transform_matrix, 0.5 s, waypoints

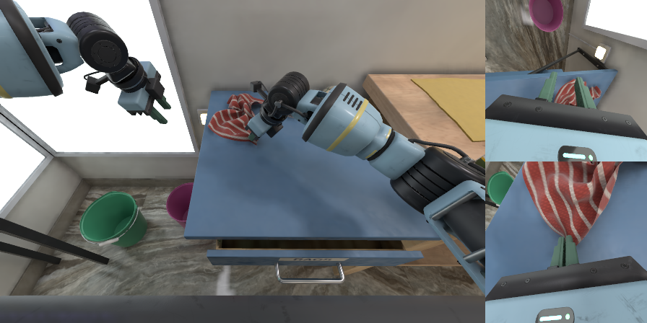R 638 -34 151, 30 32 -90, 74 -67 1, 2. L 628 215 249, 33 -14 -93, 93 -10 34, 35. Base. Head 0 52. Camera 207 0 571, 62 0 -79, 0 -100 0
right matrix: 0.605 0.739 0.296 0.638 0.668 -0.674 0.316 -0.034 0.433 0.006 -0.902 0.151; gripper: 0.002
left matrix: 0.138 0.934 0.329 0.628 0.986 -0.098 -0.136 0.215 -0.095 0.343 -0.934 0.249; gripper: 0.035
base: 0.000 0.000 0.000
head: 0.000 0.906

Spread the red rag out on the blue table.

right matrix: 0.588 0.767 0.258 0.582 0.707 -0.642 0.297 -0.082 0.393 0.008 -0.919 0.152; gripper: 0.004
left matrix: 0.206 0.928 0.309 0.636 0.978 -0.183 -0.103 0.198 -0.039 0.323 -0.945 0.247
base: -0.001 0.000 0.000
